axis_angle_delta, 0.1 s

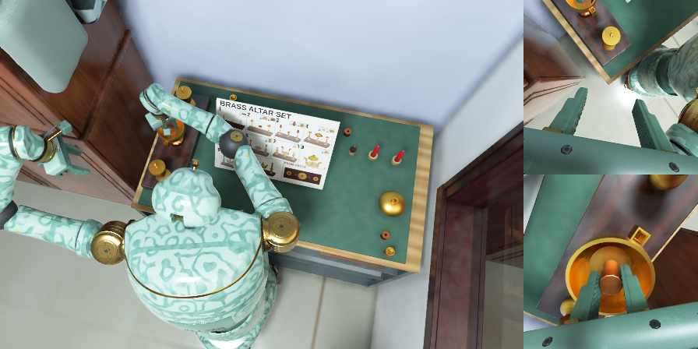R 568 124 146, 0 0 -100, -47 88 0, 26. L 342 312 410, 13 -29 -95, -92 -39 -1, 58. Base. Camera -115 -197 1444, 35 0 -94, -6 -100 -2

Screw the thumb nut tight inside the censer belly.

right position: 0.2 0.0 0.0; rotation: 0.00 0.00 -1.00 9.0; gripper: 2.0
left position: 0.0 0.0 0.0
base: 0.0 0.0 0.0
